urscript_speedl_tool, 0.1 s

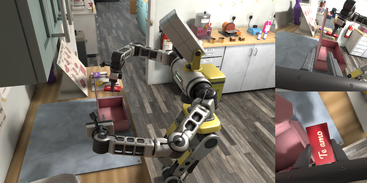R -147 732 1166, -18 98 2, 9 -1 100, 49. L -171 659 787, -19 21 96, 98 0 20, 30. Base. Camera 842, 0 55 84, 100 -1 0

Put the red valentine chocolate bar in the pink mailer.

speedl(in_tool([-0.019, -0.266, 0.001, 0.07, 0.00, -0.35]), a=5) # right
rq_move(155) # right
speedl(in_tool([0.000, 0.000, 0.000, 0.00, 0.00, 0.00]), a=5) # left
rq_move(186) # left
set_base([0.000, 0.000, 0.00])
